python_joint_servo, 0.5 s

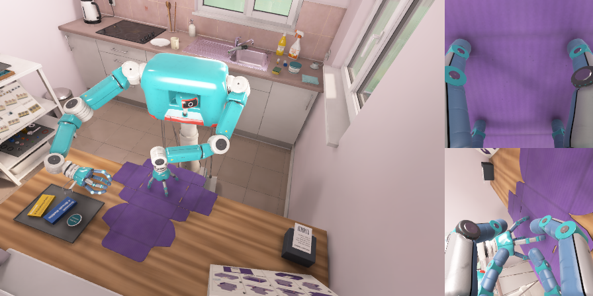R joints 51 51 -52 58 142 -70 130, 555 -242 1005, 7 92 -40, -70 -24 -67, 39, tips 0 -27 123, 26 0 123, 0 26 123, -26 0 123. L joints 55 -1 -54 68 44 -96 5, 421 -45 873, 0 0 -100, -49 87 0, 126, tips 0 73 123, 73 0 123, 0 -73 123, -72 0 123. Torso joints 533. Base. Camera 1042 236 1840, -69 0 -72, -10 99 10
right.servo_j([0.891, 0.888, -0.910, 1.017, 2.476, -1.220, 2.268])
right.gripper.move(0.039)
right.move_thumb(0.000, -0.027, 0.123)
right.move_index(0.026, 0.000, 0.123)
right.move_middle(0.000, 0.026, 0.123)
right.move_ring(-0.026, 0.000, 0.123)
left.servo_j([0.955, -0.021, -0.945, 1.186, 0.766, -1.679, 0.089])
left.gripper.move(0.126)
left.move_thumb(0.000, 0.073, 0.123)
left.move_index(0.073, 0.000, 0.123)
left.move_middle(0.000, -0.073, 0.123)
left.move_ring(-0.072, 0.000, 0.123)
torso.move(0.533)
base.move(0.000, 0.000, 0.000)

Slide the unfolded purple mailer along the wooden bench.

right.servo_j([0.891, 0.888, -0.910, 1.016, 2.477, -1.220, 2.268])
right.gripper.move(0.040)
right.move_thumb(0.000, -0.027, 0.124)
right.move_index(0.027, 0.000, 0.123)
left.servo_j([0.915, -0.009, -0.958, 1.245, 0.743, -1.691, 0.152])
left.gripper.move(0.117)
left.move_thumb(0.000, 0.069, 0.125)
left.move_index(0.072, 0.000, 0.124)
left.move_middle(0.000, -0.069, 0.125)
left.move_ring(-0.068, 0.000, 0.125)
base.move(0.000, 0.000, -0.001)
